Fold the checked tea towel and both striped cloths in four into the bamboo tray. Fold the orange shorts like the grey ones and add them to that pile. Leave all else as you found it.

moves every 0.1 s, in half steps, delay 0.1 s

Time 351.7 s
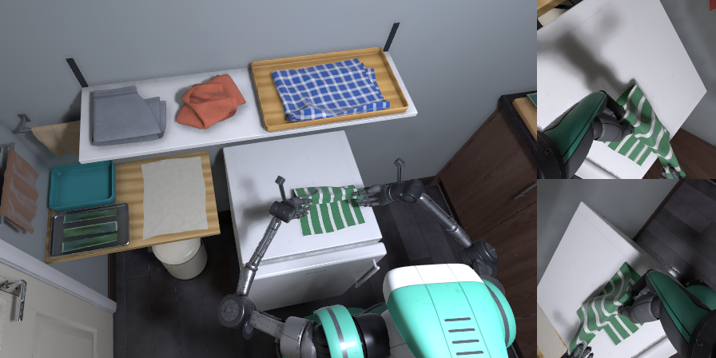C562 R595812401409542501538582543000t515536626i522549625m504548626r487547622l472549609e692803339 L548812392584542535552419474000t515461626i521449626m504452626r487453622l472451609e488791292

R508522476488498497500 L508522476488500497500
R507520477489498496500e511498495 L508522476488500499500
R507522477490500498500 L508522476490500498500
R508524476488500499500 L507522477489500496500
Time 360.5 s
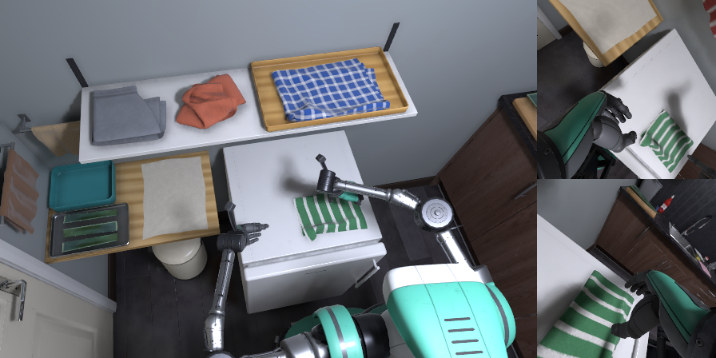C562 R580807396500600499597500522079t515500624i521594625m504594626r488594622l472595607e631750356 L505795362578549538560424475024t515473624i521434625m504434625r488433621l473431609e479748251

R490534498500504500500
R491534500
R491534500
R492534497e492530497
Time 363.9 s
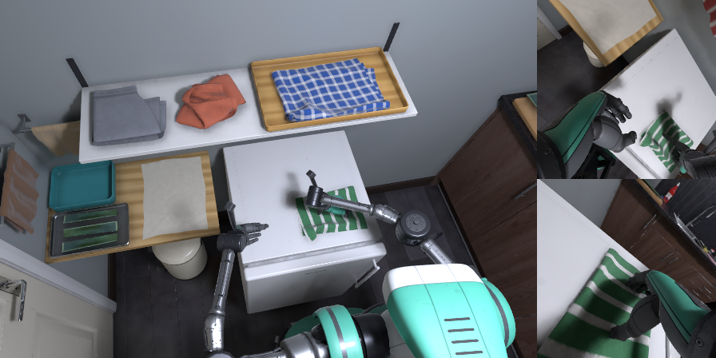C562 R575834395500600500598500519081t515499624i521594625m504596625r488595622l473592608e624770353 L505795362578549538560424475024t515473624i521434625m504434625r488433621l473431609e479748251

R499506498t500506500i500495500m500495500r500495500l499495501
Rt500506500i500495500m500495500r500495500
Rt500506500i500495500m500494500r500495500l500497500
Rt500506500i500495500m500495500r500495500l500497499
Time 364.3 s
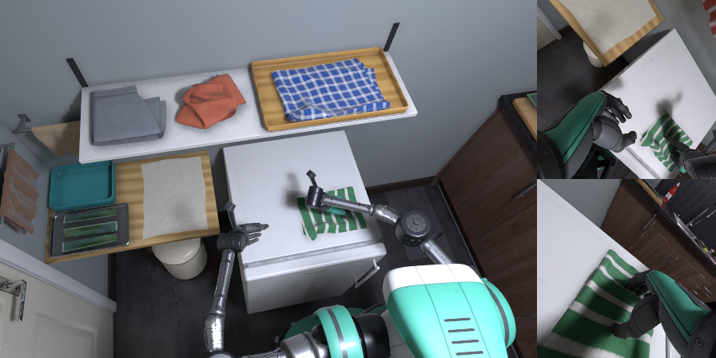C562 R575834395500600500598500519072t515504624i521589625m504592625r488589622l472586610e624771353 L505795362578549538560424475024t515473624i521434625m504434625r488433621l473431609e480748251

Rt500506500i500495500m500495501r500495500l500496500
Rt500506500i500494500m500495501r500495500l500496500
Rt500506500i500494500m500495500r500495500l500495500
Rt500506500i500494500m500495500r500495500
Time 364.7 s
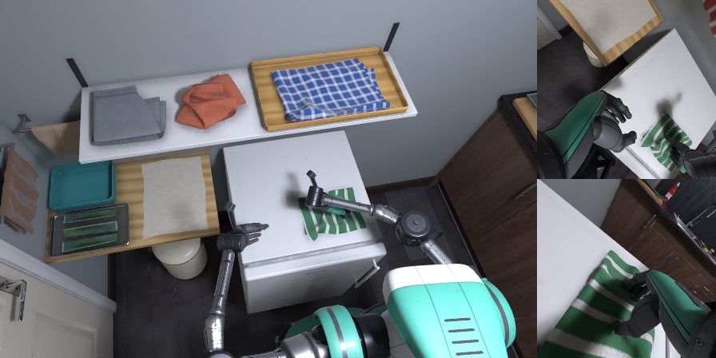C562 R575834395500600500598500519062t515509624i521584625m504587625r488583622l472581609e624771353 L505795362578549538560424475024t515473624i521434625m504434625r488433621l473431609e479748251

Ri500495500m500495500r500495500l500496500
Rt501505500i500495500m500495500r500495500l500495500
Rt501505500i500495500m500495500r500495500l500495500
Rt501505500i500495500m500495500r500495500l500495500
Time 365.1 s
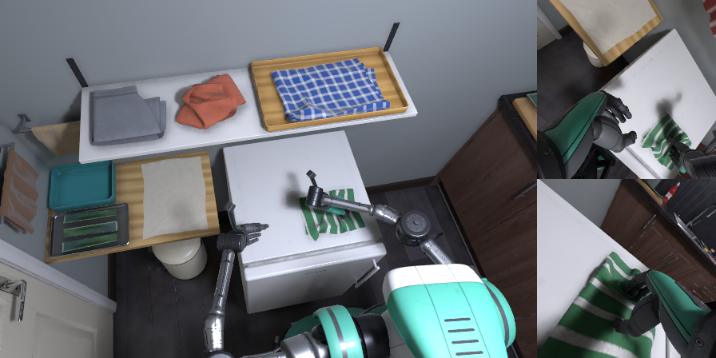C562 R575834395500600500598500519053t515512624i521580625m504581625r488576622l472575609e624771353 L505795362578549538560424475024t515473624i521434625m504434625r488433621l473431609e479748251

Rt500505500i500495500m500496500r500495500l500495500
Rt500505500i500495500m500496500r500495500l500495500
Rt500505500i500495500m500496500r500495500l500495500
Rm500496500r500495500l500495500
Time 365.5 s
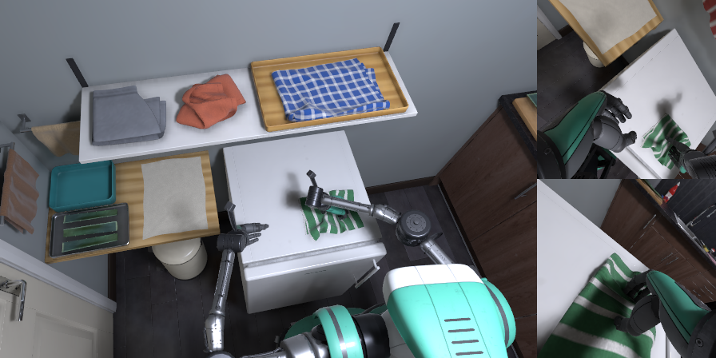C562 R575834395500600501598500519044t515516624i521575625m504576625r488569622l472568609e624771353 L505795362578549538560424475024t515473624i521434625m504434625r488433621l473431609e479748251

Rt500505500i500495500m500496500r500495500l500495500
Rt500505500m500496500r500495500l500495500
Rt500505500i500495500m500496500r500495500l500495500
Rt500505500i500495500m500496500r500495500l500495500
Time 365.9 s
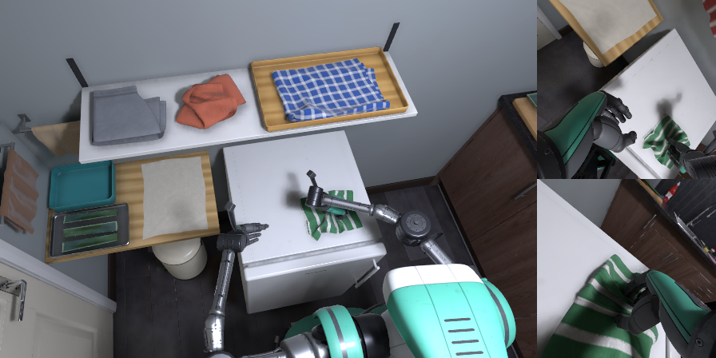C562 R575834395500600501598500519037t515520624i521571625m504572625r488564622l472563609e624771353 L505795362578549538560424475024t515473624i521434625m504434625r488433621l473431609e479748251

Rt500505500m500496500r500495500l500494500
Rt501505500i500495500m500496500r500495500l500494500
Rt501505500i500495500m500496500r500494500l501494500
Rt501506500i500495500m500496501r500494500l501494500
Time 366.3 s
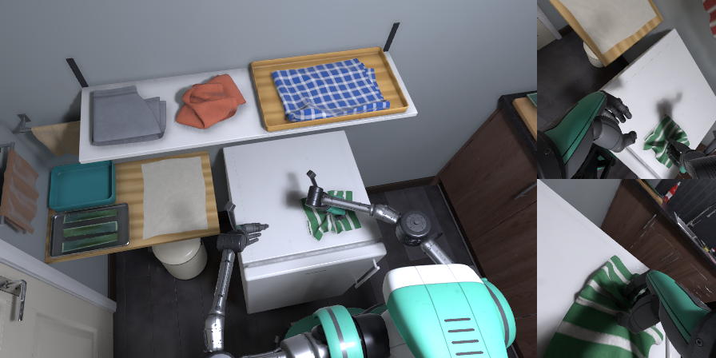C562 R575834395500600501598500519028t515523624i521566625m504566625r488557622l472555609e624770353 L505795362578549538560424475024t515473624i521434625m504434625r488433621l473431609e479748251

Rt500506500i500495500m500496501r500494500l500494500
Rt500507500i500494500m500496500r500494499
Rt500507500i500494500m500495500r500494499
Rt500508500i500493500m500495500r500495500
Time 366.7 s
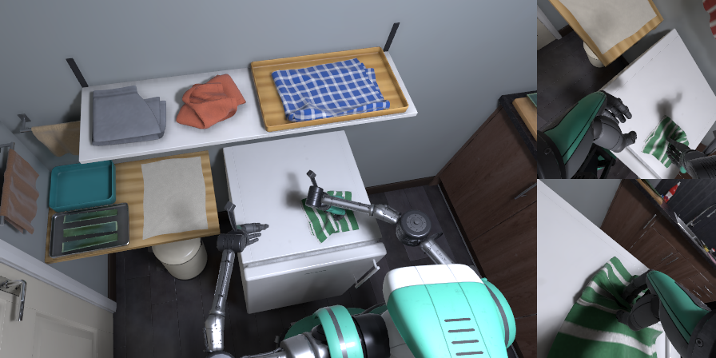C562 R575834395500600501598500519020t515527625i521562626m504562625r488551622l472549610e624770353 L505795362578549538560424475024t515473624i521434625m504434625r488433621l473431609e479748251

R500506500t500508499i500493499m500495500
Rt500509499i500493499m500495500
Rt500504499i500493499m500495500
Ri500494499m500494499r500499499
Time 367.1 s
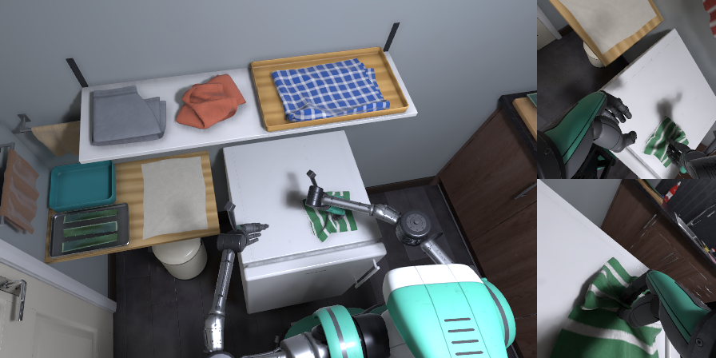C562 R575834395500600500598500519010t515531625i521556626m504556626r487548622l472549609e624770353 L505795362578549538560424475024t515473624i521434625m504434625r488433621l473431609e479748251

Ri500493499m500494499
Ri500493498m500494499
Ri499493498m500494500
Rt501507499i499497499m500499499
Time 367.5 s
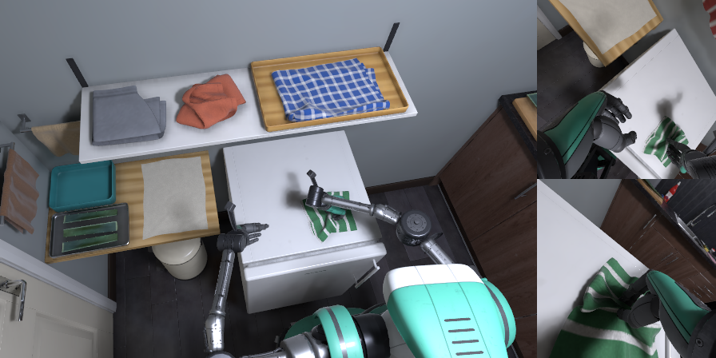C562 R575834395500600500598500519007t515530625i522552626m504551626r487547621l472549609e624770353 L505795362578549538560424475024t515473624i521434625m504434625r488433621l473431609e480748251

Rt501512497i499495498m500499498
R497508499t501517496i499492497m500498498
hold
hold
hold
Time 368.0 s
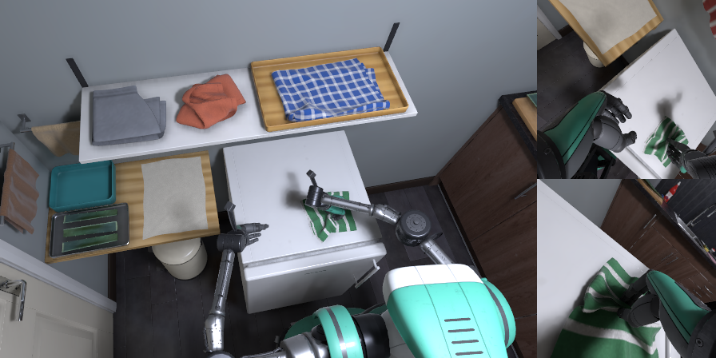C562 R575834395500600500598500519005t515532625i521552626m503552625r487547621l472549609e624770353 L505795362578549538560424475024t515473624i521434625m504434625r488433621l473431609e479748251

hold
R502506499
hold
hold
Rm501496499
hold
hold
R500508500m500496498
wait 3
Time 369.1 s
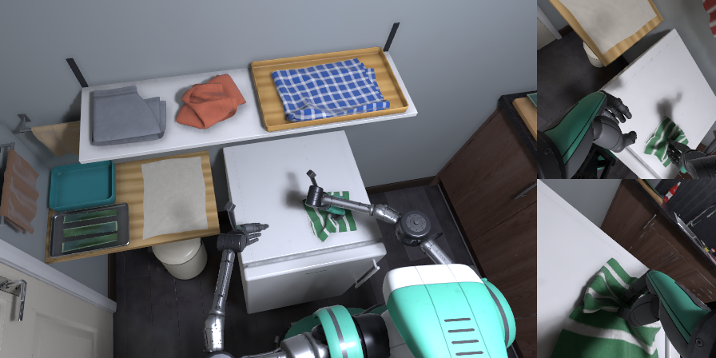C562 R575834395500600500598500519005t515532625i521552626m504551626r487547621l472549609e624770353 L505795362578549538560424475024t515473624i521434625m504434625r488433621l473431609e479748251

hold
R500506500
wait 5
R499508498
hold
hold
R500506500
hold
hold
hold
R500508500
hold
hold
hold
hold
R499506498
hold
hold
hold
R502508499
hold
hold
hold
R500500500
R502498499
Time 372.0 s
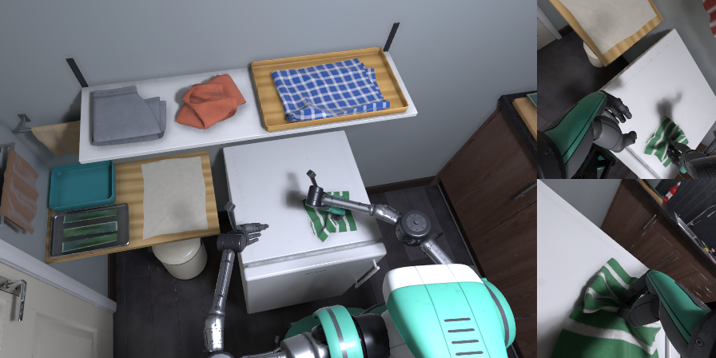C562 R575834395500600500598500519005t515532625i521552626m504551626r487547621l472549609e624770353 L505795362578549538560424475024t515473624i521434625m504434625r488433621l473431609e479748251

R502492499
R502486499
R502478499
R500472500
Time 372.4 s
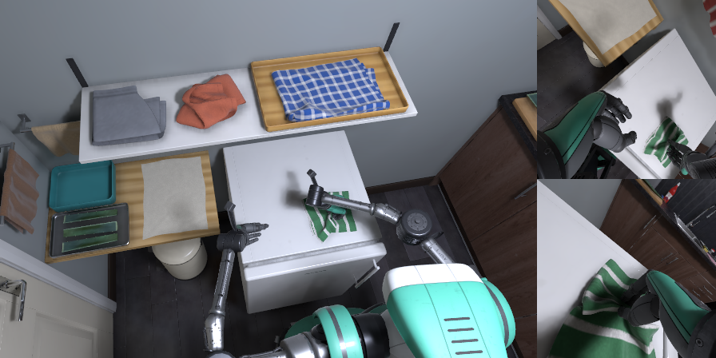C562 R575832395500600500598500519003t515534625i521552626m504551626r487547622l472549609e625770353 L505795362578549538560424475024t515473624i521434625m504434625r488433621l473431609e479748251

R500470500t501513496i499491497
R500472500
R502472499
R502472499t501514496
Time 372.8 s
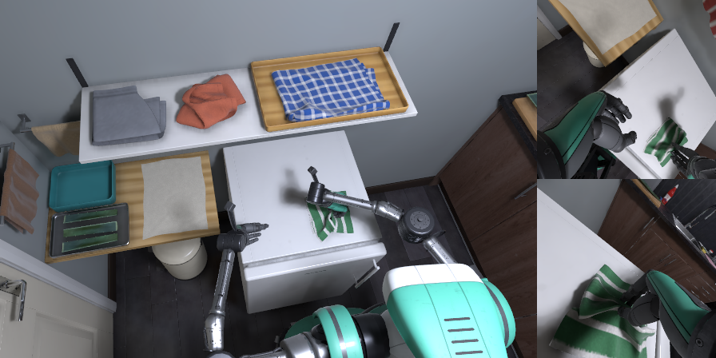C562 R575827395500600500598500519002t515534625i521551626m504551626r487547622l472549609e626767354 L505795362578549538560424475024t515473624i521434625m504434625r488433621l473431609e480748251

R500474500e498478501
R500478500e500476500
R500484500m501496498e500482500
R499490498
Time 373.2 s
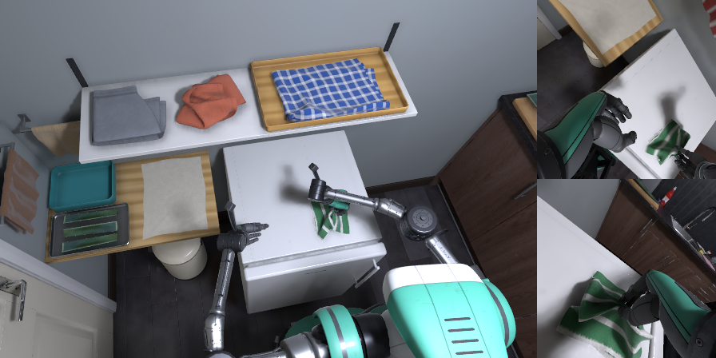C562 R575821395500600500598500519002t515534625i521551626m504551626r487547622l472549609e626763354 L505795362578549538560424475024t515473624i521434625m504434625r488433621l473431609e479748251

hold
hold
hold
hold
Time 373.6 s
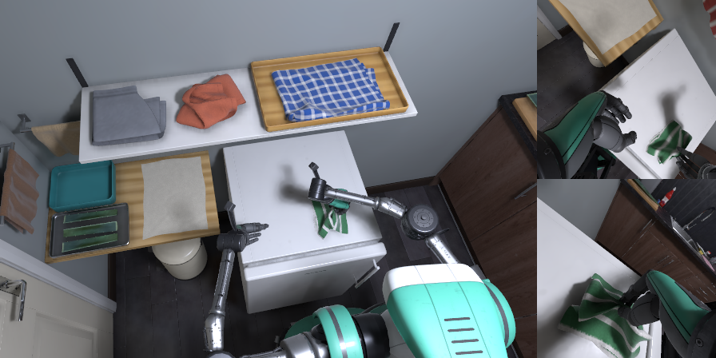C562 R575820395500600500598500519002t515534625i521551626m504551626r487547622l472549609e626762354 L505795362578549538560424475024t515473624i521434625m504434625r488433621l473431609e479748251

hold
hold
hold
hold
R500492500
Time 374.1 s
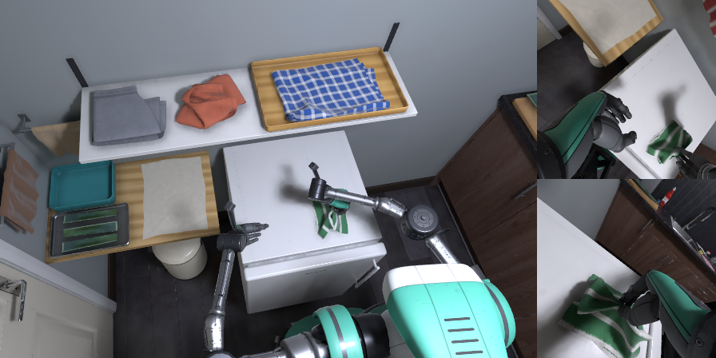C562 R575820395500600500598500519002t515534625i521551626m504551626r487547622l472549609e626762354 L505795362578549538560424475024t515473624i521434625m504434625r488433621l473431609e479748251

R502484499500498500500
R502476499e503476501
R502472499e500470500
R502464499e504468498
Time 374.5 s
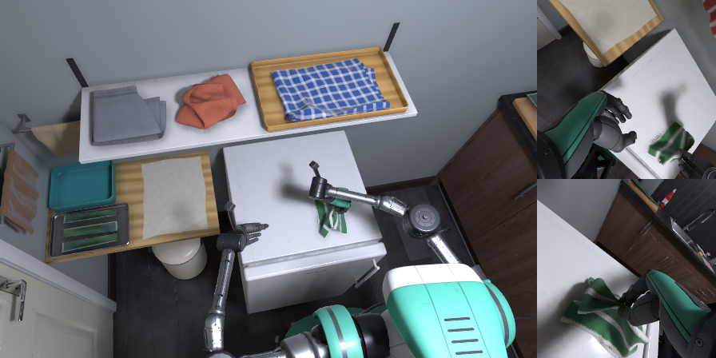C562 R575817395500600500598500520002t515534625i521551626m504551626r487547622l472549609e627760355 L505795362578549538560424475024t515473624i521434625m504434625r488433621l473431609e479748251

R504460498499498498500e503464496
R504456500e505466496
R504458498500498500500e505468497
R505460497500498500500e505466497
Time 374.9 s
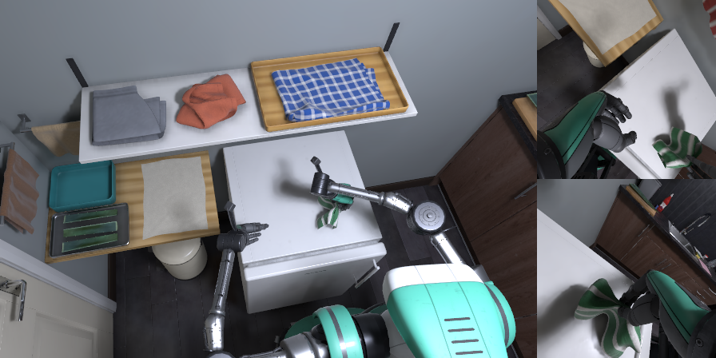C562 R576808395500600500598500521002t515534625i521551626m504551626r487547622l472549609e627753354 L505795362578549538560424475024t515473624i521434625m504434625r488433621l473431609e479748251

R506460499500498500500e509466496
R507460501500498500500e506466495
R507462501499496498500e504470494
R506466499501486497500
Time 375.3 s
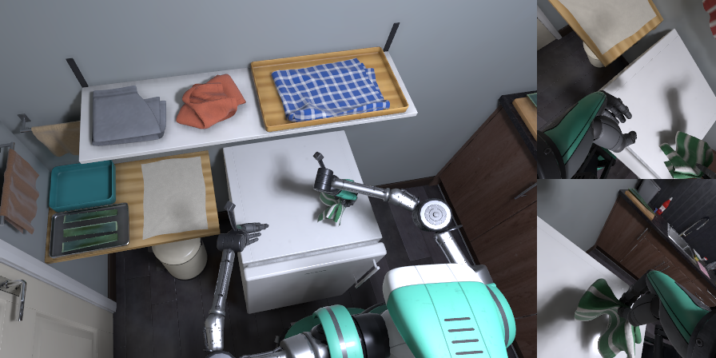C562 R577800395500600500597500523002t515534625i521551626m504551626r487547622l472549609e628746353 L505795362578549538560424475024t515473624i521434625m504434625r488433621l473431609e479748251

R506466499502478495500
R508468498502474495500
R511468499504472494500e527482505
R513470498505472496500e534482506
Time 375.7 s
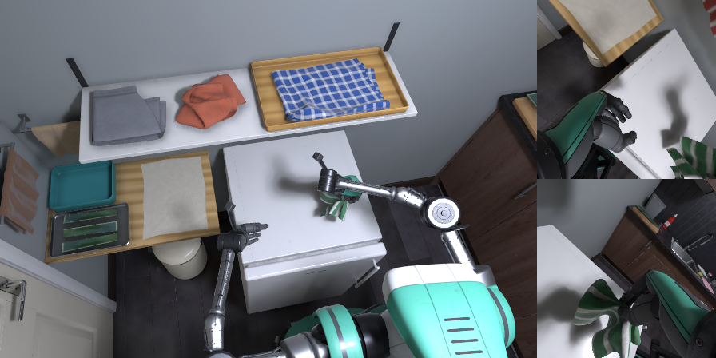C562 R579793395503600502592496538002t515534625i521551626m504551626r487547622l472549609e631740353 L505795362578549538560424475024t515473624i521434625m504434625r488433621l473431609e479748251

R513470500505472496500e532476502
R513472500504472494500e526472499
R513470500504472494500e528472498
R513472500502474495500e530474497
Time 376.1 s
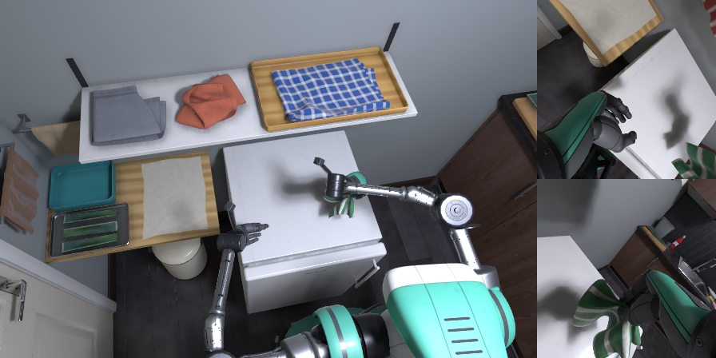C562 R582787395507600506582491556002t515534625i521551626m504551626r487547622l472549609e638735354 L505795362578549538560424475024t515473624i521434625m504434625r488433621l473431609e480748251

R513472500502474495500
R513470500504472494500
R513468498504472494500
R513468498508472494500
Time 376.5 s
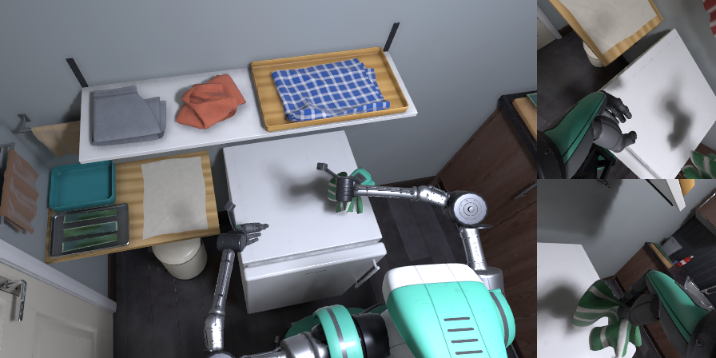C562 R584781395509599510569486571002t515534625i521551626m504551626r487547622l472549609e644730353 L505795362578549538560424475024t515473624i521434625m504434625r488433621l473431609e480748251

R512468497511474495500
R512468497513474496500
R513468498515474495500
R513466498515474495500
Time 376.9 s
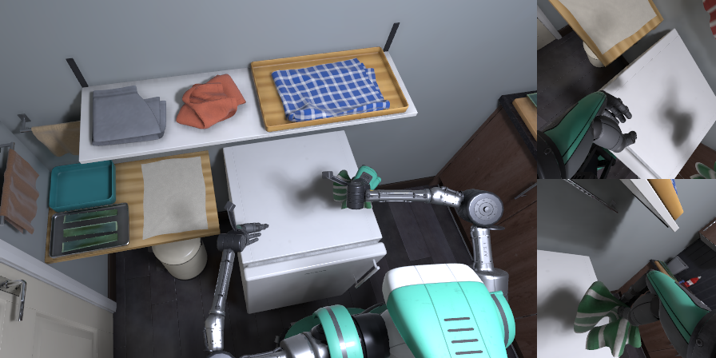C562 R587774395510597520553478582002t516534625i521551626m504551626r487547622l472549609e652725352 L505795362578549538560424475024t515473624i521434625m504434625r488433621l473431609e480748251

R513466498513474494500e540474485
R513466498513472494500
R514466498515472495500
R513466496515474495500
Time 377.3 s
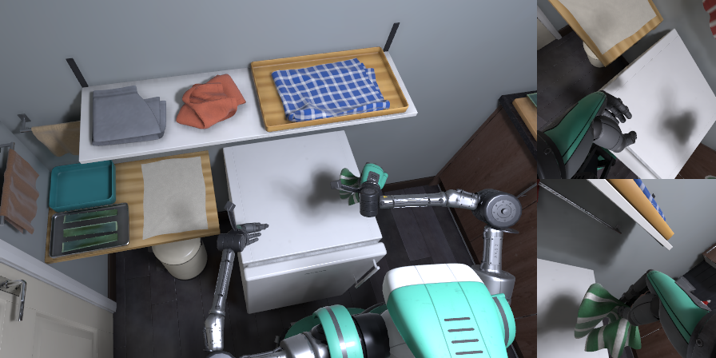C562 R589767395509594532535467588002t516534625i521551626m504551626r487547622l472549609e660720349 L505795362578549538560424475024t515473624i521434625m504434625r488433621l473431609e479748251

R512464497515474495500
R511466499513474494500
R511466499513474494500
R508466498515474495500
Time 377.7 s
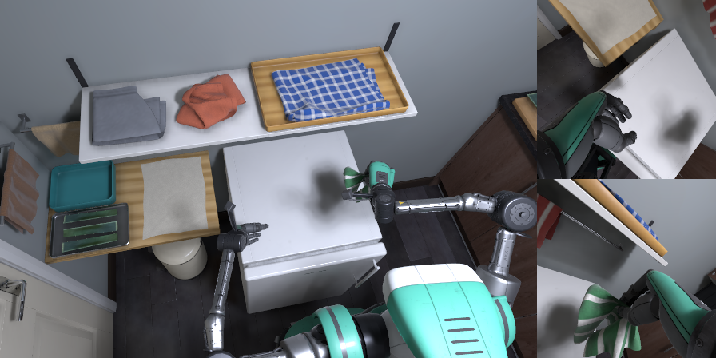C562 R592760395506590543516457589002t516534625i521551626m504551626r487547622l472549609e669718346 L505795362578549538560424475024t515473624i521434625m504434625r488433621l473431609e479748251

R507466497515474495500e542492482
R505468497516478497500e536492483
R505468497518484500500
R505468497519488502500
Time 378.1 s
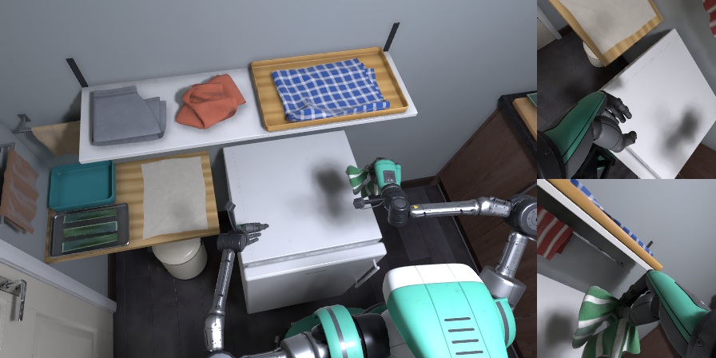C562 R593753395500585553500447585002t516534625i521551626m504551626r487547622l472549609e677717343 L505795362578549538560424475024t515473624i521434625m504434625r488433621l473431609e479748251

R506468499519490502500
R504468500519488502500
R504470498519488502500
R504468498519488502500
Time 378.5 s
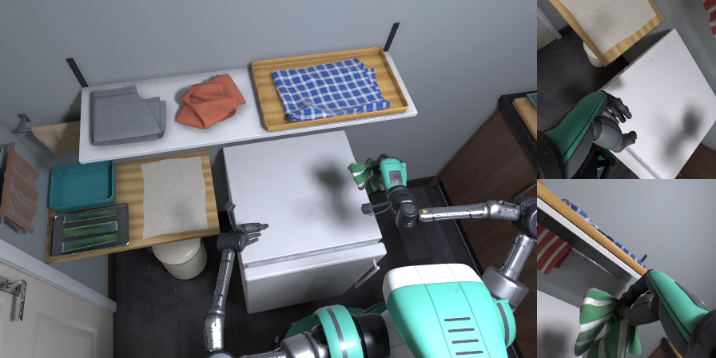C562 R593746395494576564494435576002t516534625i521551626m504551626r487547622l472549609e683717341 L505795362578549538560424475024t515473624i521434625m504434625r488433621l473431609e479748251

R503468496519488502500e523500487
R504472498517490503500e521500488
R502478499514492502500
R502484499510494502500
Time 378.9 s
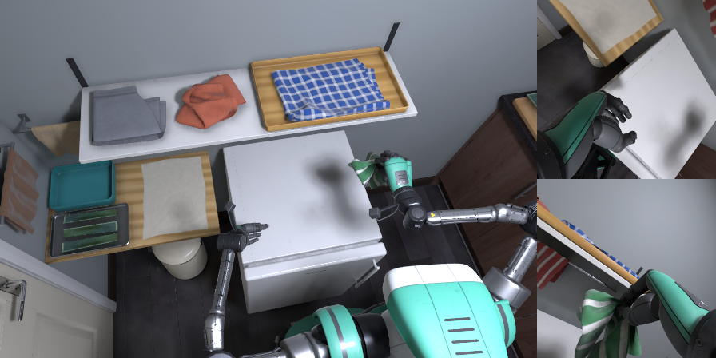C562 R594739395488567573490426567002t516534625i521551626m504551626r487547622l472549609e688717339 L505795362578549538560424475024t515473624i521434625m504434625r488433621l473431609e479748251

R500488500507496501500
R500494500504498500500
Rt500513496
hold
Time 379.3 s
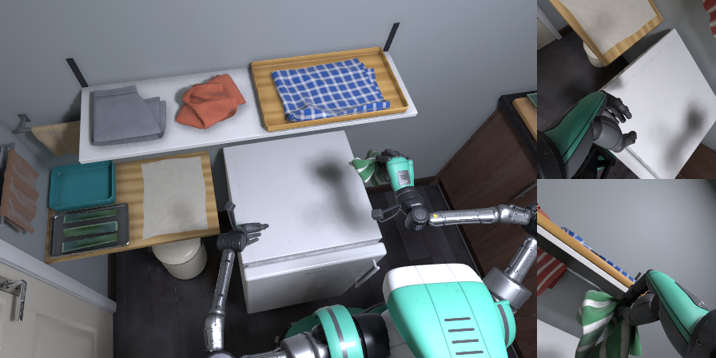C562 R594737395486564576488423563002t516534625i521551626m504551626r487547622l472549609e689718338 L505795362578549538560424475024t515473624i521434625m504434625r488433621l473431609e479748251

hold
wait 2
R500498500
hold
hold
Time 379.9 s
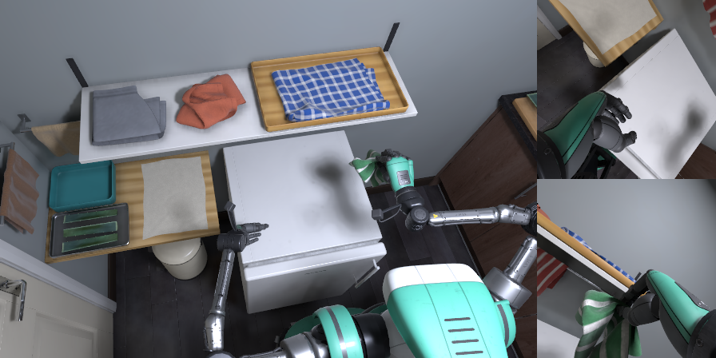C562 R594737395486564575488423563002t516534625i521551626m504551626r487547622l472549609e689718338 L505795362578549538560424475024t515473624i521434625m504434625r488433621l473431609e479748251

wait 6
R498506501497500499500
R496512500493500499500
R491520500490500498500
R489526501488500497500
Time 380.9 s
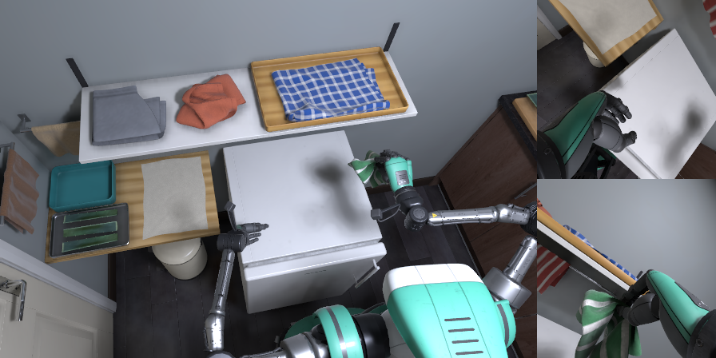C562 R593739395486567573488425565002t516534625i521551626m504551626r487547622l472549609e689718339 L505795362578549538560424475024t515473624i521434625m504434625r488433621l473431609e479748251

R486536502483500497500
R483542502480500496500e480500510
R481544502478500495500e478498510
R481542502478500495500e479502512
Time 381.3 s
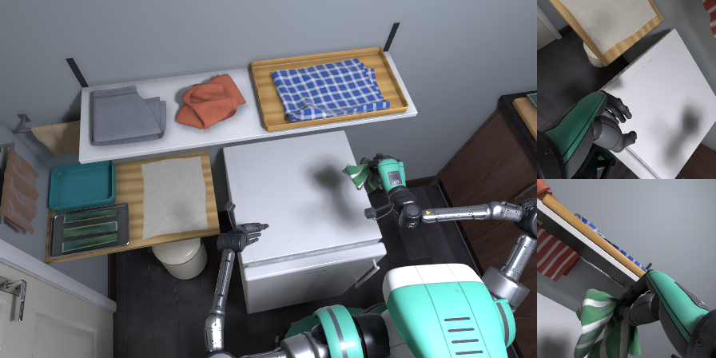C562 R590747396488575564486434574002t516534625i521551626m504551626r487547622l472549609e686718341 L505795362578549538560424475024t515473624i521434625m504434625r488433621l473431609e479748251

R483542502478500495500e480506514
R483546502478500495500e478508515
R481542502479500497500e478508515
R480544501479500497500e477508516
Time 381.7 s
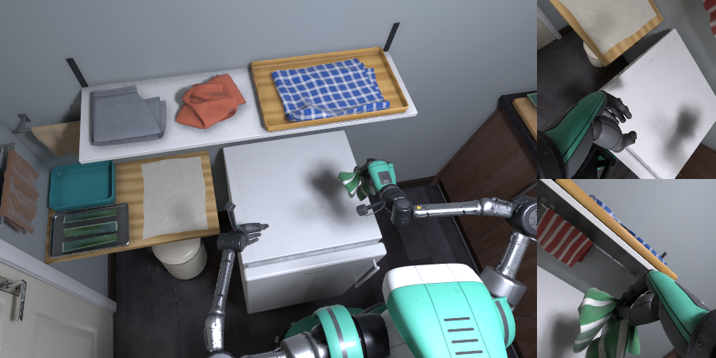C562 R586758396491586549484450585002t516534625i521551626m504551626r487547622l472549609e680720344 L505795362578549538560424475024t515473624i521434625m504434625r488433621l473431609e480748251

R480544501479500497500e477510516
R481544502478500495500e477510516
R481544502480500496500
R481542502483500497500
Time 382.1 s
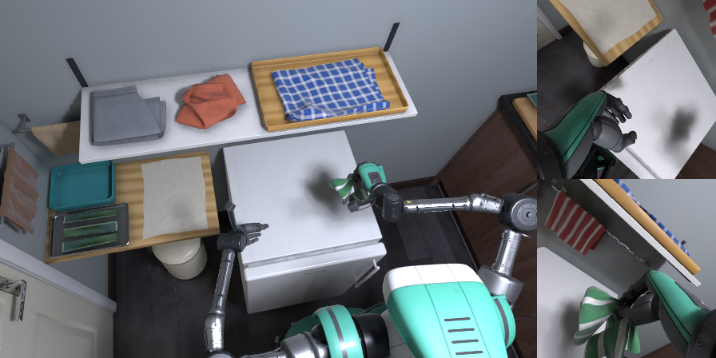C562 R582767395493593537483462591002t516534625i521551626m504551626r487547621l472549609e676721347 L505795362578549538560424475024t515473624i521434625m504434625r488433621l473431609e479748251

R481544502483500497500
R479544501483498497500
R479544501483498497500
R480544501483500497500e472512511
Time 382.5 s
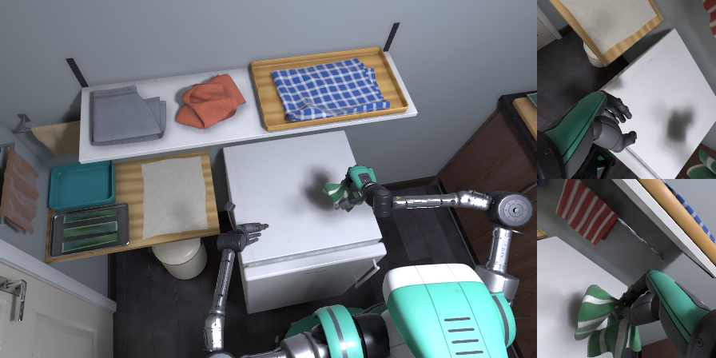C562 R578777395495597525482474595002t516534625i521551626m504551625r487547621l472549609e671725351 L505795362578549538560424475024t515473624i521434625m504434625r488433621l473431609e479748251

R481544502483500497500
R479544501482500495500
R479544501482500495500
R480542501483500497500
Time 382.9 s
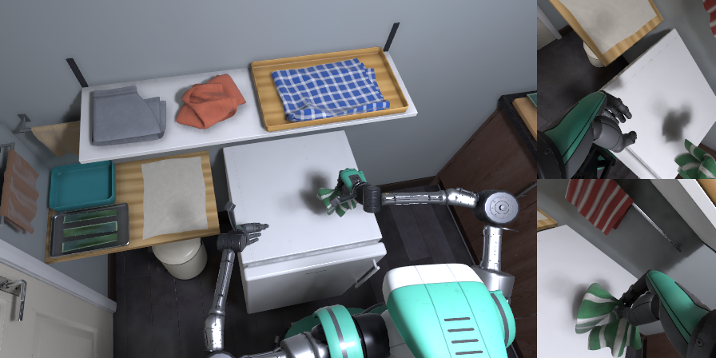C562 R574786395498599512481487597002t516534625i521551626m504551625r487547621l472549609e665728353 L505795362578549538560424475024t515473624i521434625m504434625r488433621l473431609e479748251

R483538502486500498500
R485532501488500499500
R489524501490500498500
R492514502493500499500
